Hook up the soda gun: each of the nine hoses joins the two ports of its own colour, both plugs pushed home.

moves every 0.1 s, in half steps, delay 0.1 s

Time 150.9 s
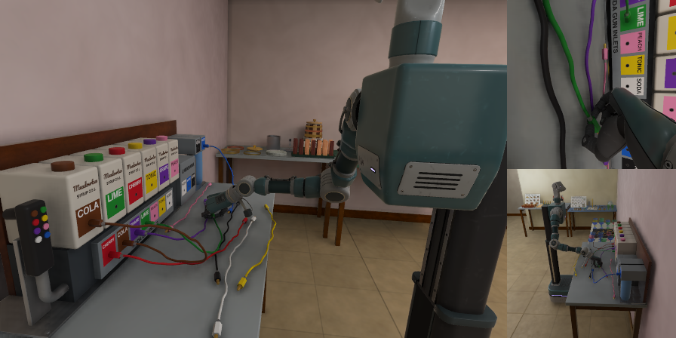C514 R462618515474577558408499461003t519534606i518559608m507544564r490541557l479540552e572569473

R499444492503496501500t501517490i504482489m500501498r499501499l500501499
R494426479506492500500t500513493i503486492m500501498r499501498l500501499
R485414461515486499500t500509495i502489495
R478412444518480497500r500501499l500501499e496488512
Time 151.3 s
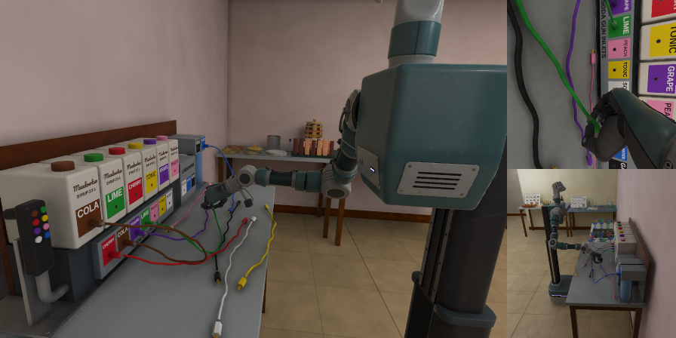C514 R460605511471574561411501455004t518533606i518559608m507545562r490542556l478541551e574565476

R476412437521478498500r500502499l500501499e491486514
R474412437523478498500e486480518
R474412439523476498500e479476523
R474412439521476498500
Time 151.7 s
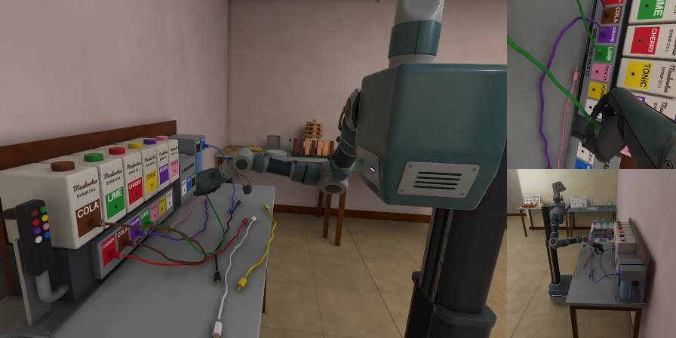C514 R453585498461564566420512441004t518533606i518559608m507545562r490543555l478542550e571562479

R476414438521476498500t500511494i502488493m500500501
R476412438521476498500t501513493i503486492l500500501
R474412439521476498500t501516492i503484491
R474422433520476497500t502518490i504483489
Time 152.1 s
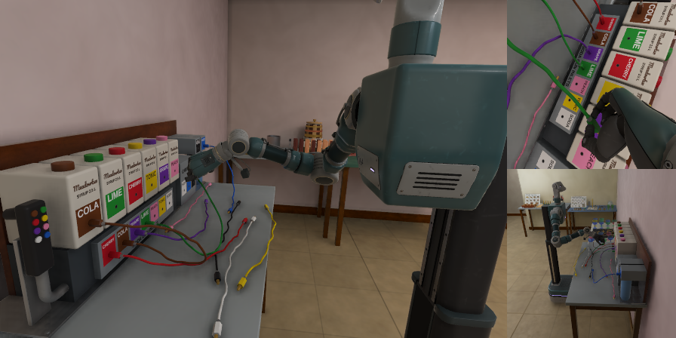C514 R446564483448552568433525430003t518533606i519558608m507545563r490543555l478542551e563555484

R474448420518476491500t502519489i504481488e441488497
R473476408512476487500t502521488i504480487e434502485
R471500397509476484500e431508475
R474516394506478483500e432512468
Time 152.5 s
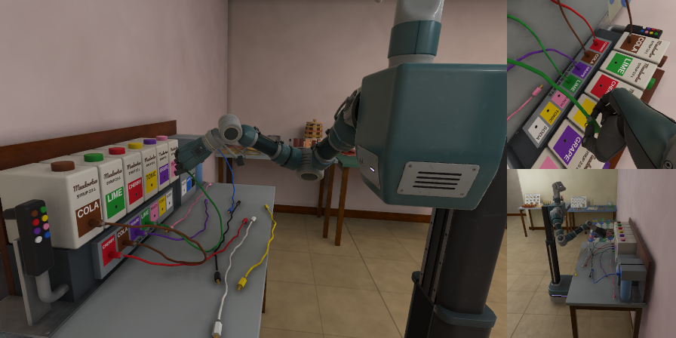C514 R440560463441552562450538422003t518533606i518558608m507545563r490543555l478542551e548555482

R475522396505478481500e432512462
R475522396505478481500
R475522396505478481500
R472524399505478481500
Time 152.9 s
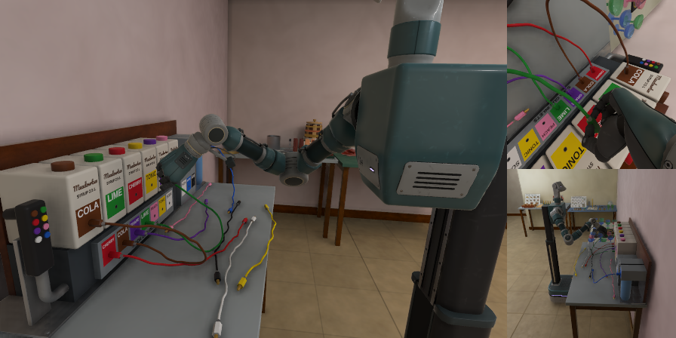C514 R435565443440557556467547418003t519533606i518558608m507545563r490543555l478542551e532557472

R462528407504480477500
R455534421501484476500t502519489i504482488l501500500
R449538445500490477500t502520488i505480487
R452536469498494479500
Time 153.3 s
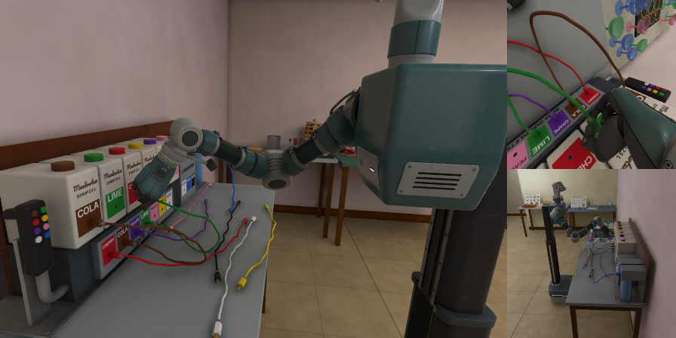C514 R425573426444566551486553416003t519533606i518558608m507545563r490543555l478542551e517555460

R464528484497496486500
R477518492498498490500
R492508495
Rt501516491i503484490m500500499
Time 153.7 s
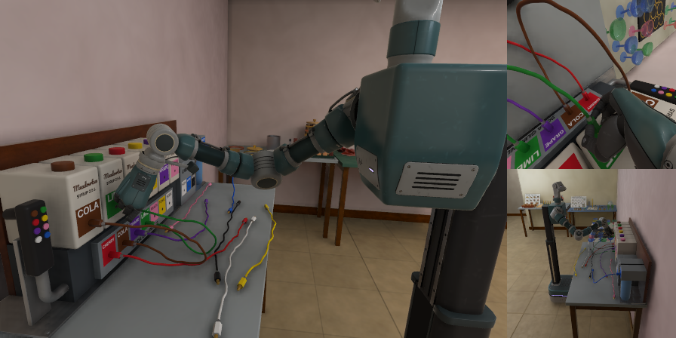C514 R419578424450571549492553415003t519533606i518558608m507545563r490543555l478542551e511553454

Rt500511494i502488493l500500499
Rt500509495i502490494
R501498497
R499498496
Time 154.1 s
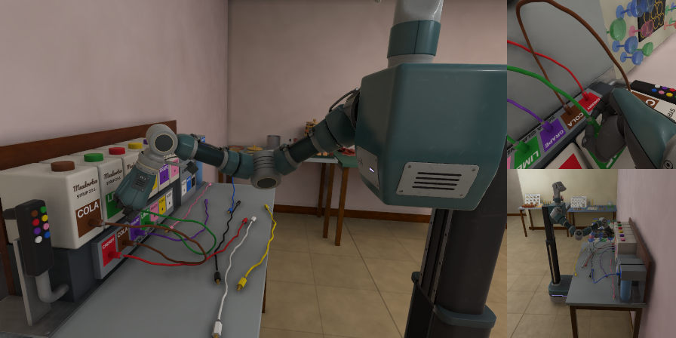C514 R419578424449571549492553415004t518533606i518558608m507545562r490543555l478542550e511553454

R494496496497498499500
R492494497
R492496497
R492498497
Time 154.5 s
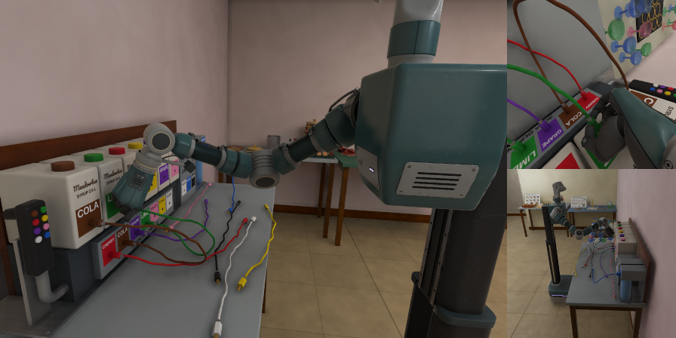C514 R417577424449572548493552415004t518533606i519558608m507545562r490543555l478542550e510552454

R491498499
R491496499501496504500
R495494498502492510500
R497492497501492515500t500511495i502488494m500500501r500500501l501500501
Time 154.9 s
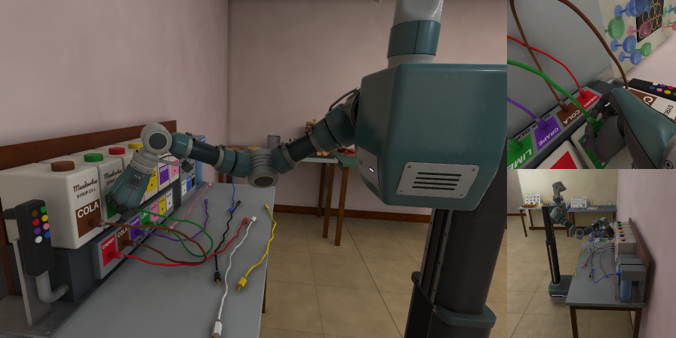C514 R415577424445569546494552415004t519533606i519558608m507545562r490543555l478542550e510552454

R494490496502492516500t500514493i502486492
R490490497502488521500t501516491i503484490
R491492499503484525500t500518490i502482489
R491494499502486523500t500521488i500480487
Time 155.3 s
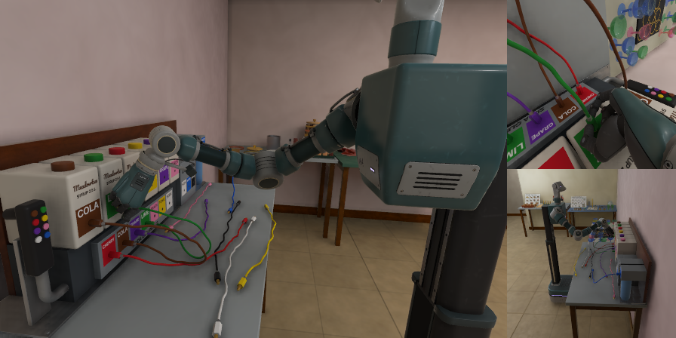C514 R414576423433561542494552415004t520533607i520558608m507545563r490543556l478542551e514554457

Ri503480486
R497490497500498506500
R497492497501500504500t500521487
hold
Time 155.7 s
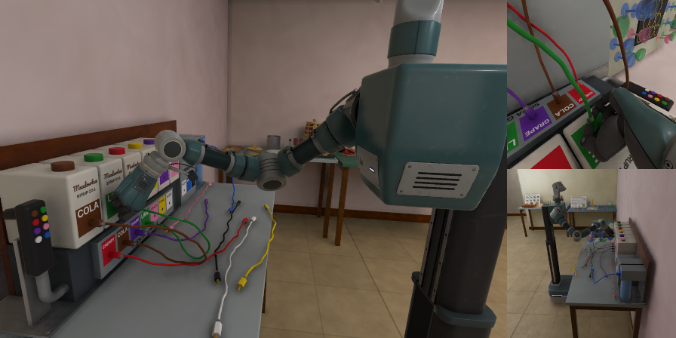C514 R413576423429557541494553415004t521533607i519559609m507545563r490543556l478542551e516555458

hold
hold
hold
R492490501
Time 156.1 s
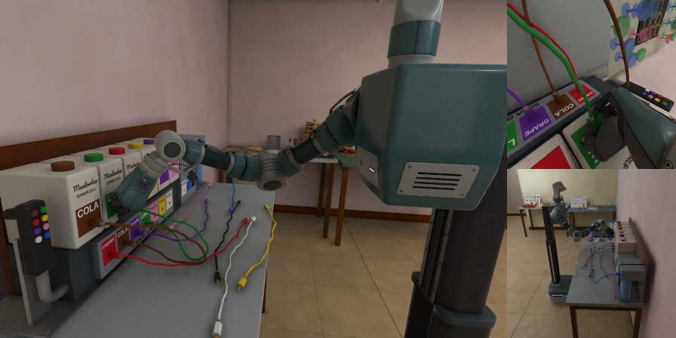C514 R413576423429557541494553415004t521533607i518559608m507545563r490543556l478542551e516555458

R485490501
R482488503
R480488503
R479488506t496519489
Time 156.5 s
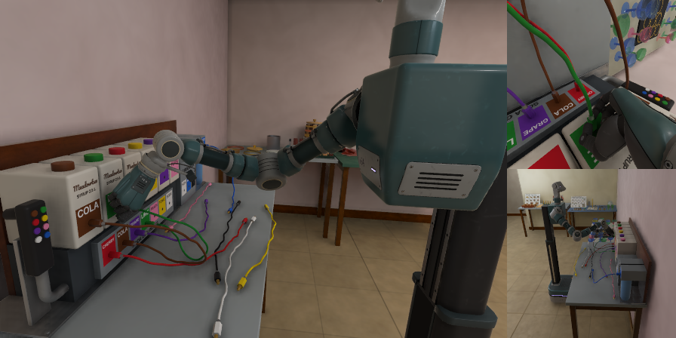C514 R411576423429557541494553415003t523534606i518559608m507545563r490543556l478542551e514554457

R482488505
R482488505t497519489
hold
hold
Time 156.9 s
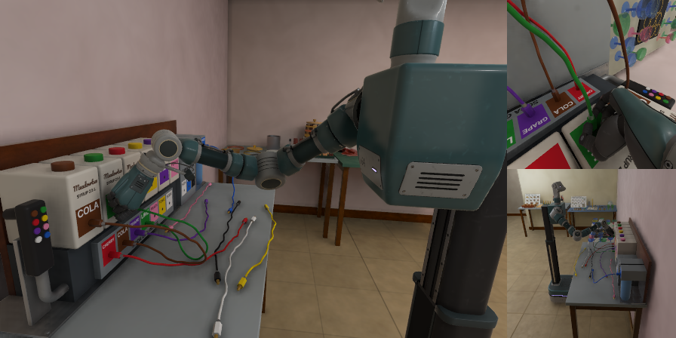C514 R411576423429558540495553415003t523534606i519559608m507545563r490543556l478542551e514554457

R494494502t499517490i504481488
R503498503t498508496i501491495
R505498502t500499500i500499500
R506496500i500501500
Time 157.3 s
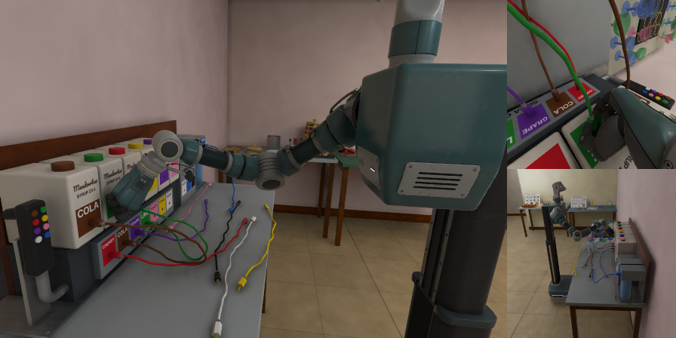C514 R411576423428557540494553415004t523533606i518559608m507545563r490543556l478542551e515555457

R520484490t500498500i500502500
R538472481t500498500i500502500e510508505
R565470475t500496500i500503499
R584474472t497493501i499508500m500499505r500498503l500498504
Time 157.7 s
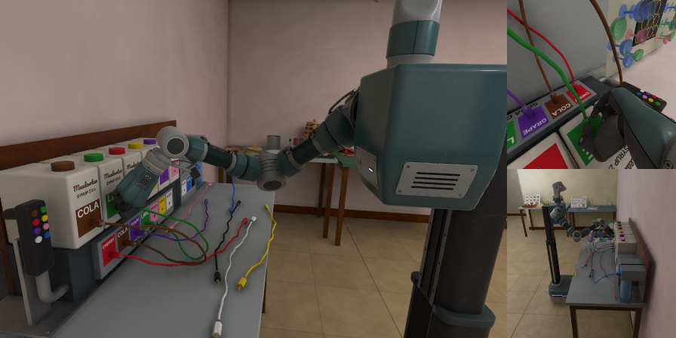C514 R419572420428556541494553415008t523530606i518562608m507545563r490543556l478542551e518557459

R582484479t496494501i499507500m500499506r500499503l500499503
R570494486t495497500m500500506r500498506l501498505
R553500493t497499500m499500506r500499504l500500503
R536500495t498500500m499499505l500500503
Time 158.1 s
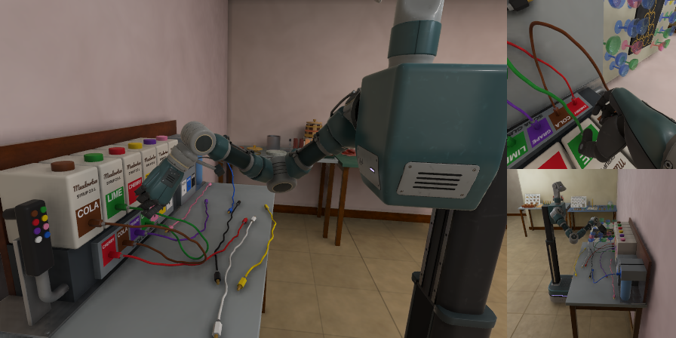C514 R434570417428556540494553415017t518525606i517569608m506544570r490541562l478540556e525559464

R518500495r500500502l500500502
R507500495r500500502
Rr500500502
Rr500500502l501500501
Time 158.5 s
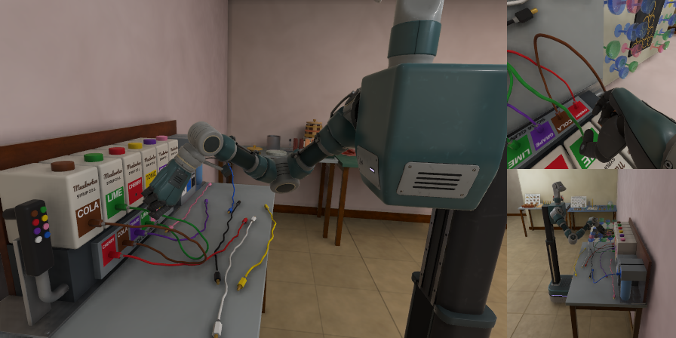C514 R437570417428557541494553415016t517525607i517569608m506543574r490541565l478540558e526559465

B500499500
Rm500500501r500499501 B500493500
Rl500499501 B501483500
B501472500
B501463499
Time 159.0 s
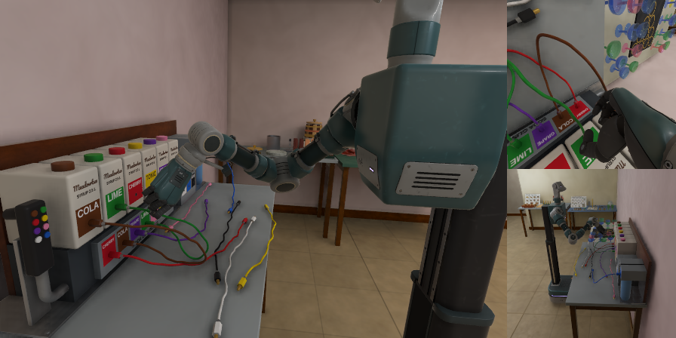C514 R437570423428557541494553415016t517525607i517569608m506543574r490540566l479539560e527559471

B500457499
B501457499
B501461500
B501469500
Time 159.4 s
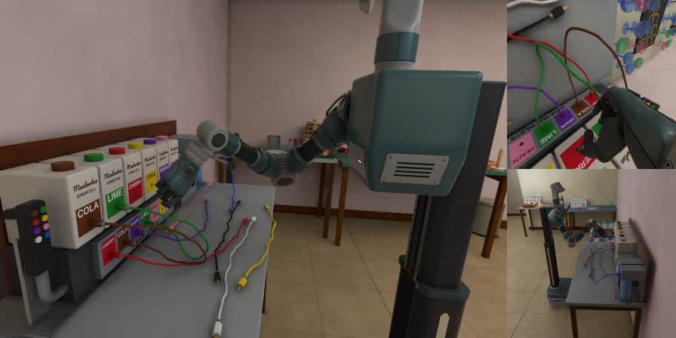C514 R439570441428557541493552415016t517525607i517569608m506543574r490540566l479539560e529559490

B500479500
B500491500
hold
hold
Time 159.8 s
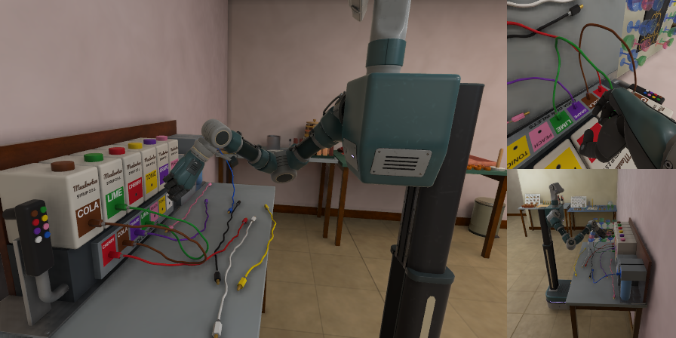C514 R440570448428557541493553415016t517525607i517569608m506543574r490540566l479539560e529560495

hold
hold
hold
hold
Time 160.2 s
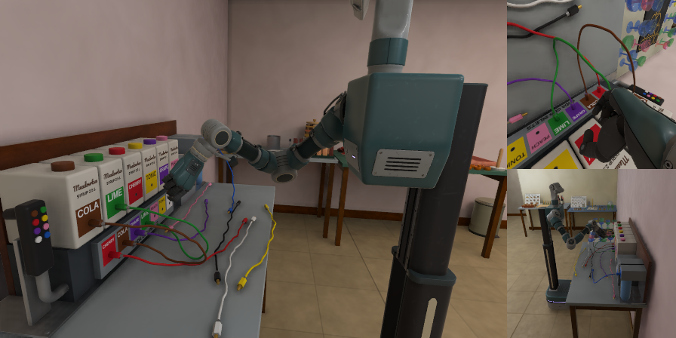C514 R440570448428557541493553415016t517525607i517569608m506543574r490540566l479539560e530559495

hold
hold
R522498496
R545498493
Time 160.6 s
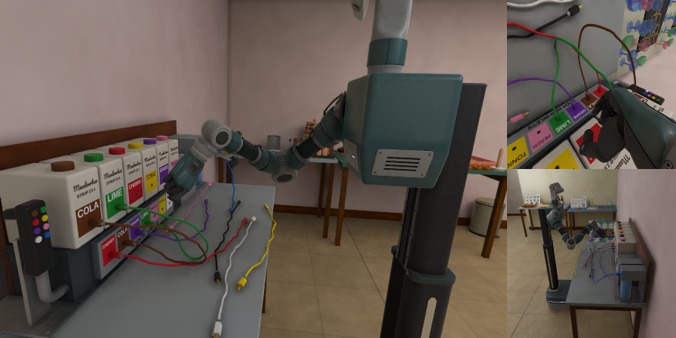C514 R441570447428557541494553415016t517525607i517569608m506543574r490540566l479539560e530560496

R565500492
R577500489
R573500489
R558500490
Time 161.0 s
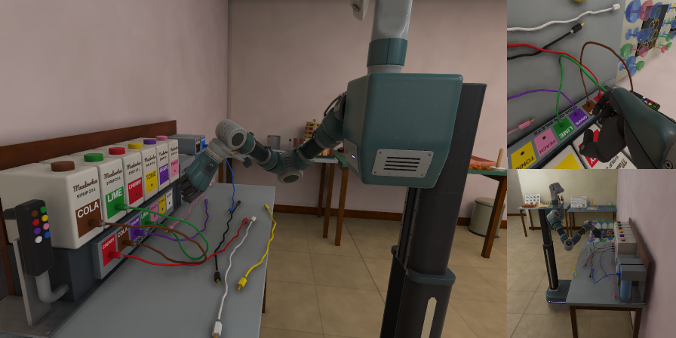C514 R455569446428557540493552415016t517525607i517569608m506543574r490540566l479539560e538561500

R542500492
R529500493
R516500496
hold
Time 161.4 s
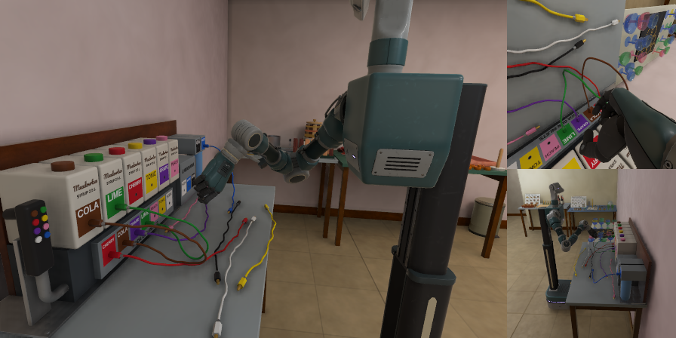C514 R463570445428557541494553415016t517525607i517569608m506543574r490540566l479539560e542562502

R501498497
hold
hold
hold
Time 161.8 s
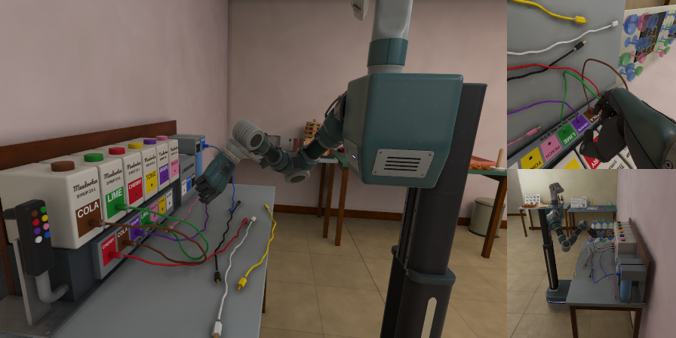C514 R463570445428557541494553415016t517525607i517569608m506543574r490540566l479539560e542562501

hold
R503500497
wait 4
R499500498498504501500
R500500500496510500500
R499500503493516498500
R497502503489522500500
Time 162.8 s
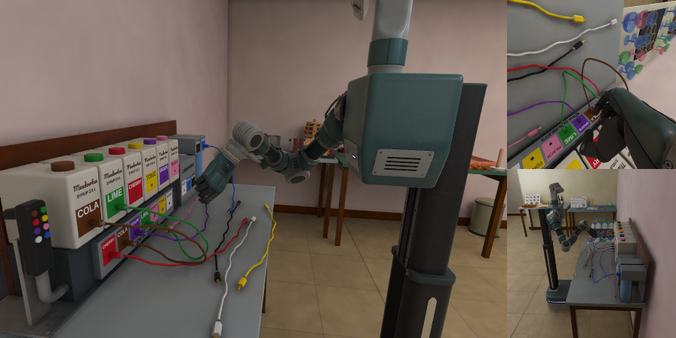C514 R463570445431558543489550414016t517525607i517569608m506543574r490540566l479539560e542563500

R496502506485528501500
R495502508483534500500e503510490
R495506510480540499500e500508489
R495506510477546500500e501512487
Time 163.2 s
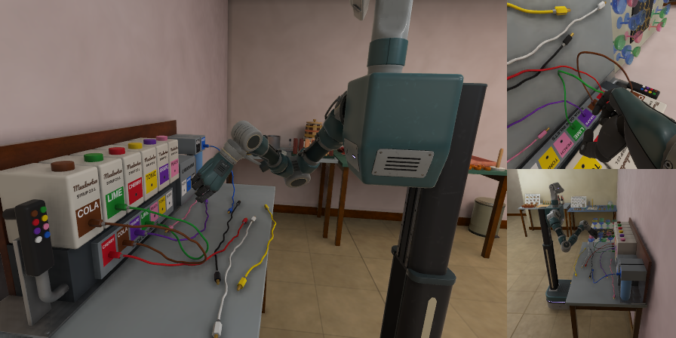C514 R462571448442564550470540414016t517525607i517569608m506543574r490540566l479539560e542565498

R495506508473552502500e502516484
R494506511469556503500e502516482
R494508511467560504500e503518480
R494508511466564507500e504518477
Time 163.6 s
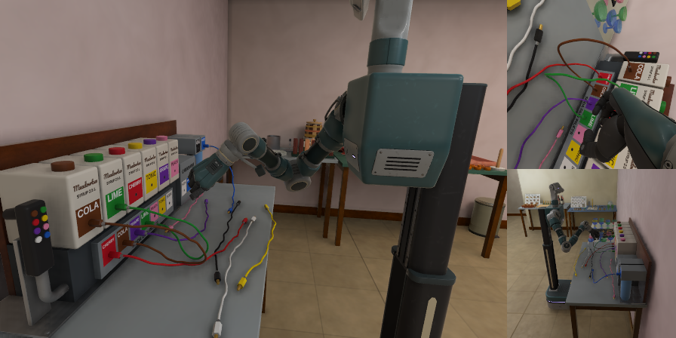C514 R461574451466577554432520429016t517525607i517569608m506543574r490540566l479539560e542569493

R492508512462566508500e504518477
R492508512461568511500e505518474
R492510512459572511500e504520473
R492510512458574514500e504520473
